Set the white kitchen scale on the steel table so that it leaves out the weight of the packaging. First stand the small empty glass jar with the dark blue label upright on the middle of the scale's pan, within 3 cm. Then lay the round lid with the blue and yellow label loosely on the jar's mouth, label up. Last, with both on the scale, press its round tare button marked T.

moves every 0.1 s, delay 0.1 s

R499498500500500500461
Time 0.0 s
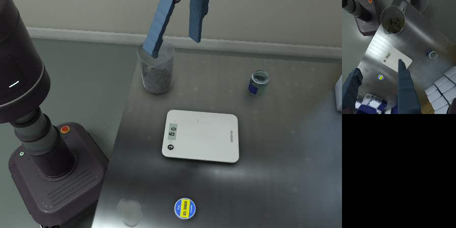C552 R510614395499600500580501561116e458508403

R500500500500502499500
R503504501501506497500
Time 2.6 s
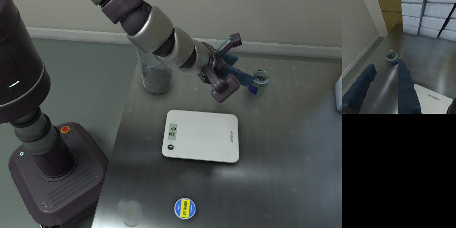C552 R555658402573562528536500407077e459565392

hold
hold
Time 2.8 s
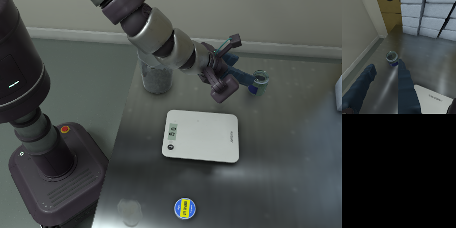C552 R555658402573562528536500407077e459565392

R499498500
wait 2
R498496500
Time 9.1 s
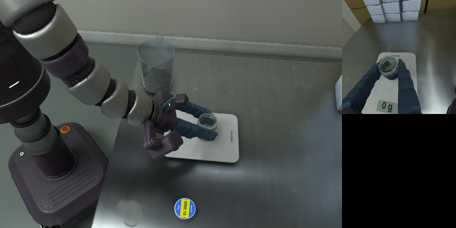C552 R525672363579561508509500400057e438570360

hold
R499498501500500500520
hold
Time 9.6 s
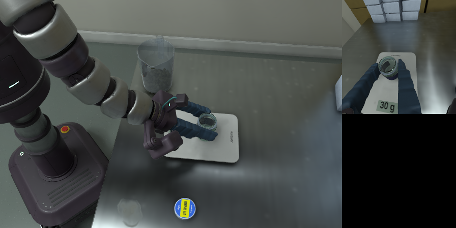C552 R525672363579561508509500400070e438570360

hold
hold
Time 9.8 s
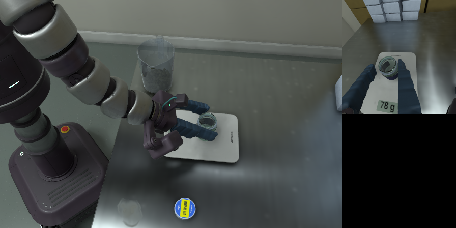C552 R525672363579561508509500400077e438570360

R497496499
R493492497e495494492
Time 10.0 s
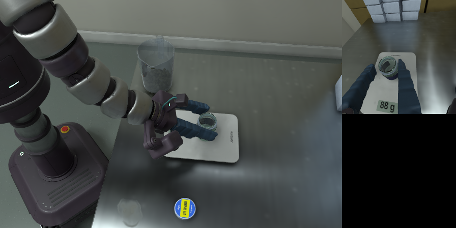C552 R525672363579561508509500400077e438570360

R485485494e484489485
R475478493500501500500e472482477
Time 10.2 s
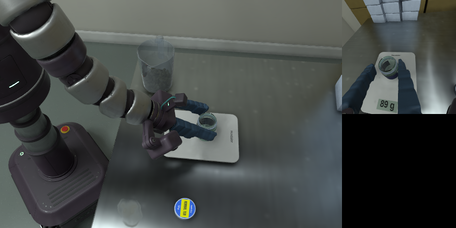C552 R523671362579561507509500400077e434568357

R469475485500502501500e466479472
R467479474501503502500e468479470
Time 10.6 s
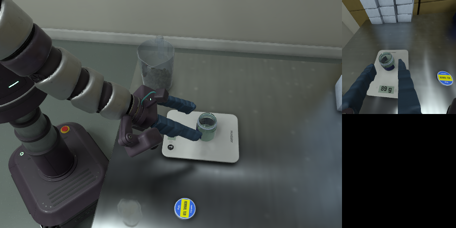C552 R511662354578563502504500400077e420560346

R485507445501507502500
R487509446501508503500
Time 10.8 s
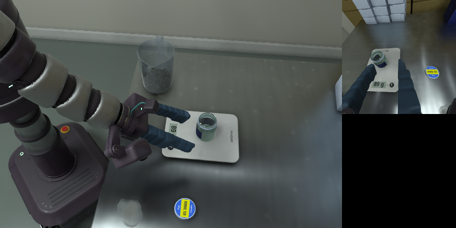C552 R508662345577563500500500400077e419560343

R487509446500509503500
R488507443499510502500
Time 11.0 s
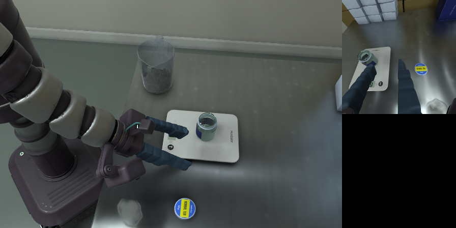C552 R505665334576565498495502400077e420560339

R488507449499509502500
R490506455499508502500
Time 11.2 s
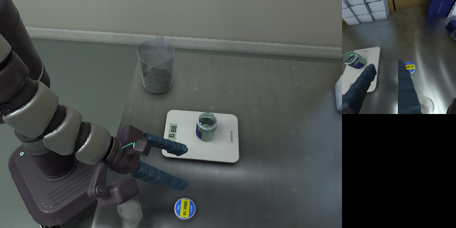C552 R502668319574566492488502401077e420562334

R493503465498507501500
R496500480
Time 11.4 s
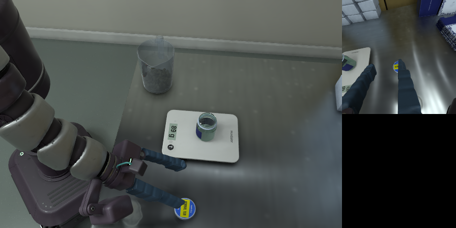C552 R500670310573568489483501401077e420563332

R498498492
R499498497499502500500
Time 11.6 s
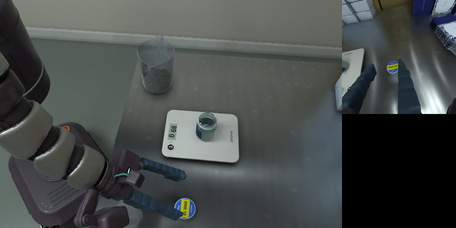C552 R499670307573567487481501402077e420563332

R500498499
hold
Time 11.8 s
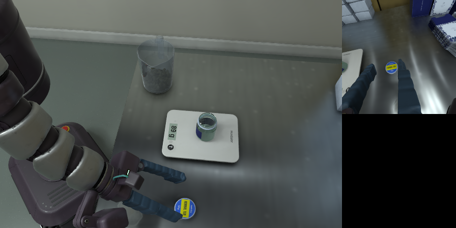C552 R499670307572567486480500402077e420563332

hold
hold
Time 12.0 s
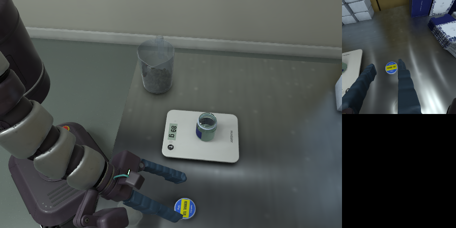C552 R499670307572567485480500402077e420563332

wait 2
R500498500
hold
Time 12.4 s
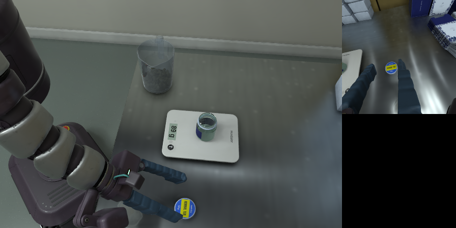C552 R499670306572567485480500402077e420563332

hold
hold
R504505501
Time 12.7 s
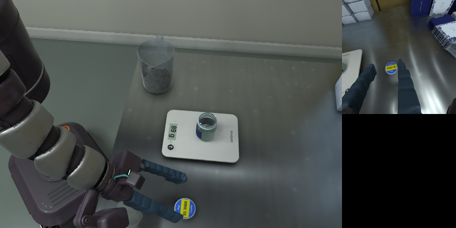C552 R499670306572567485480500402077e420563332

R509512502
R512518503
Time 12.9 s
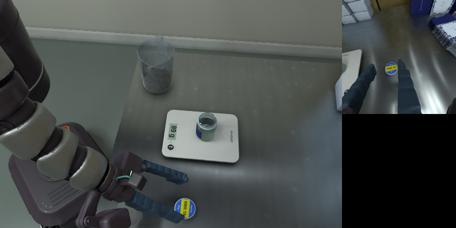C552 R501673307572568485480500402077e423566333

R514522504
R511518504
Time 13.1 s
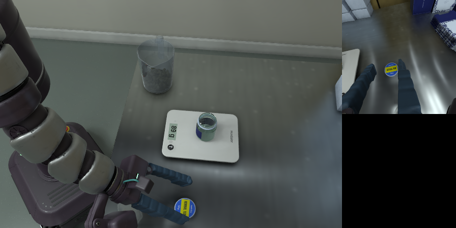C552 R504678307572568486480501402077e427571334

R505512503
R501505501
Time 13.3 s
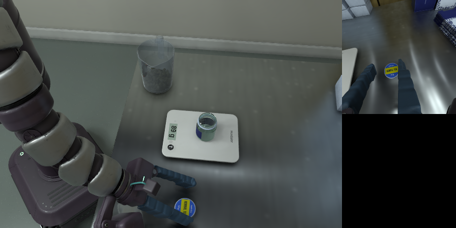C552 R506681308572568486480500402077e429573335

hold
hold
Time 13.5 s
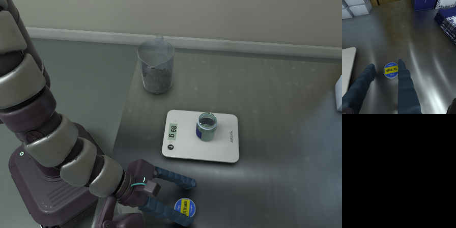C552 R506682308572568485480500402077e430575336

R500498501
hold
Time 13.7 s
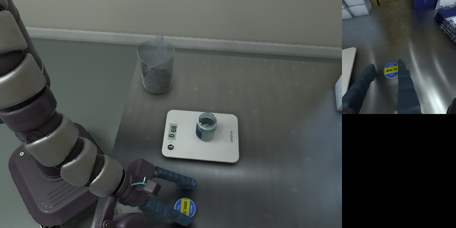C552 R506682308572568485480500402077e430575336

hold
hold
R499498500500500500464
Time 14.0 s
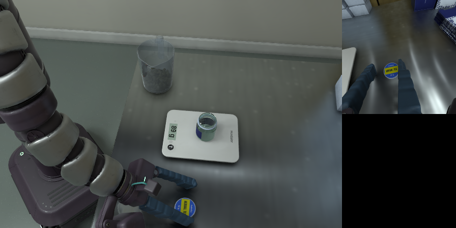C552 R506682308572568485480500402077e430575336

hold
hold
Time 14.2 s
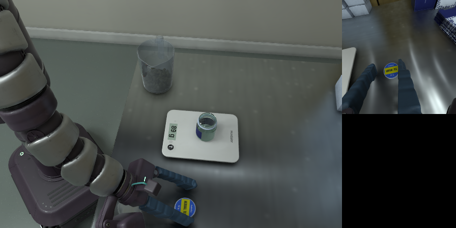C552 R506682308572568485480500402068e430575336

hold
hold
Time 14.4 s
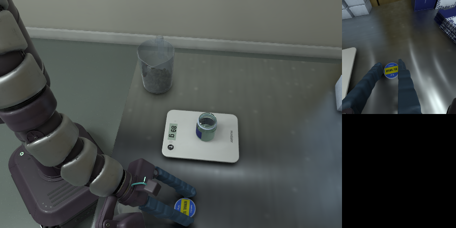C552 R506682308572568485480500402053e430575336

hold
R500497501
R500492504500499499500
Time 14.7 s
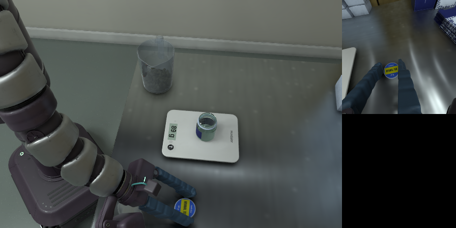C552 R506682308572568485480500402053e430575336

R500484507
R501472512500498499500
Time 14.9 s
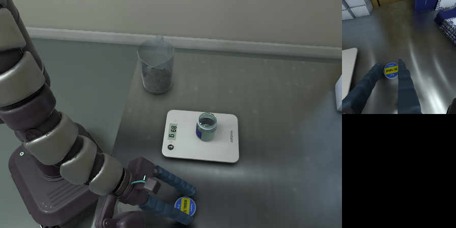C552 R506679309573567485480500402053e429572337

R501463516500497499500
R503457523501496498500
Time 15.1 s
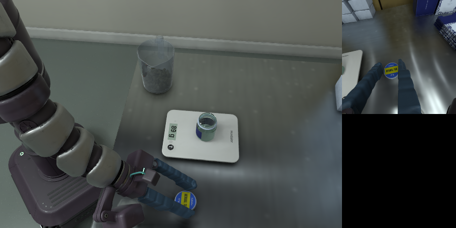C552 R507671312574566485481499402053e426565338

R503458527501495498500
R504460532501494497500e487471501
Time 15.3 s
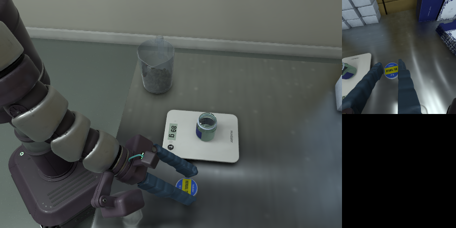C552 R507664316575565487483500401053e424562338

R504466539501493496500e488478502
R505475544501492495500
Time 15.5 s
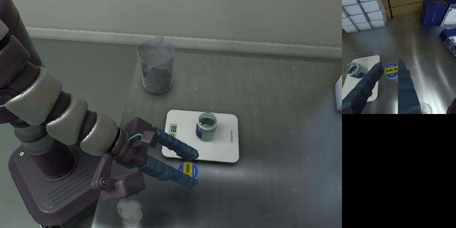C552 R509655326577563490488500401053e418554340

R506485549501492494500
R507494550500492494500e499507507
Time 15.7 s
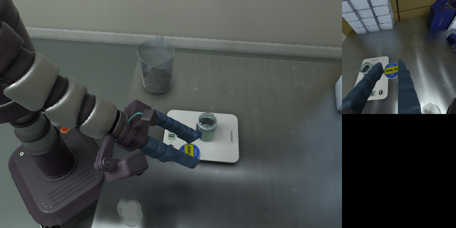C552 R510652334579561494492500400053e417553341

R506500552500492494500e508510506
R505506548501492494500e508518506
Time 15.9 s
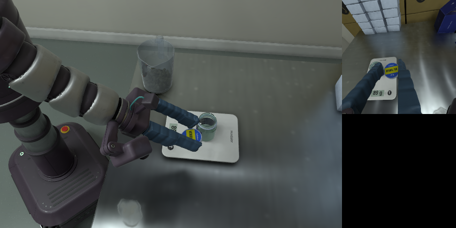C552 R512651345582557497497500400053e415555343

R503509543501493494500e508522506
R502508532500495495500e510517505
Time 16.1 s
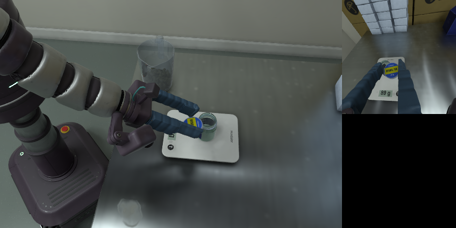C552 R514653355584554502502501400053e417558345

R501506522500496497500
R500503511
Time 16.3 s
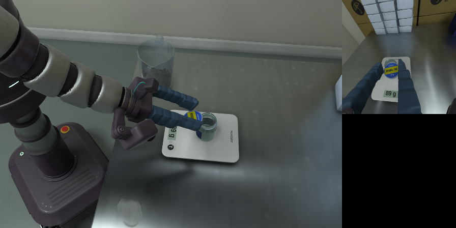C552 R515655362586551505506500400053e420563347

hold
hold
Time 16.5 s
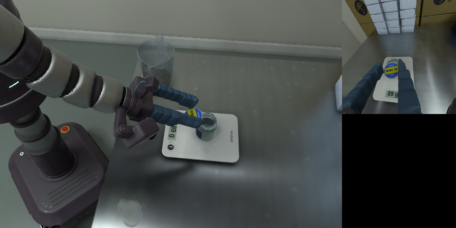C552 R515655363586551505506500400053e420563347

hold
hold
hold
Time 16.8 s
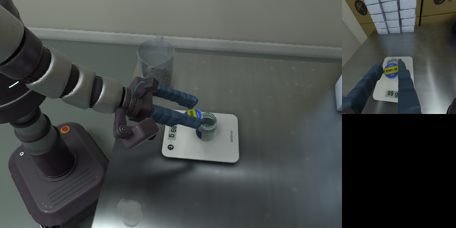C552 R514655363586551505506500400053e420563347

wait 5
R504500501
R511501502
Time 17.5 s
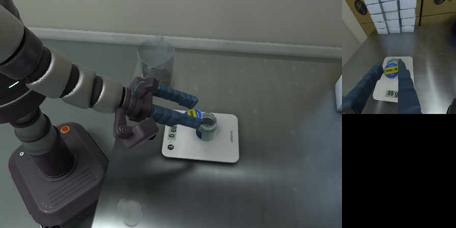C552 R515656363586551506506501400053e421563348

R516502502
R518502502
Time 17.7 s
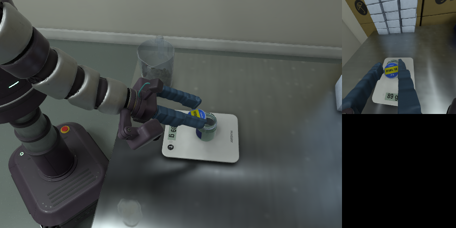C552 R519657363586551506507501400053e426564350

R515501502
R510499502499502499500
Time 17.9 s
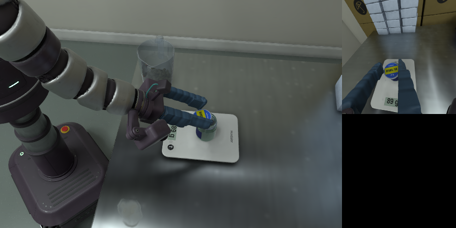C552 R522658363586551506507501400053e430564352

R507497501
R505498501
